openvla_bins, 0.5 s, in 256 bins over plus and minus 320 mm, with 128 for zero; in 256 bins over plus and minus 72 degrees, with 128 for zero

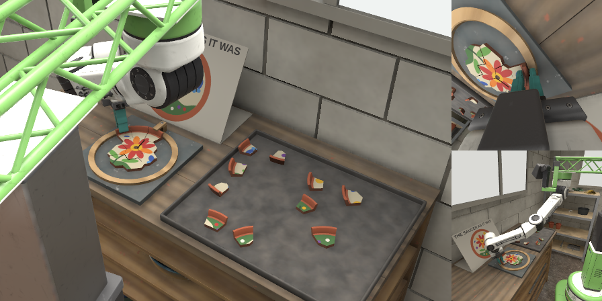R -313 -72 1783, 11 92 39, -38 -32 87, 15. Base. Camera 1970, 1 -77 -63

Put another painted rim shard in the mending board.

130 118 123 129 129 129 61 128 128 128
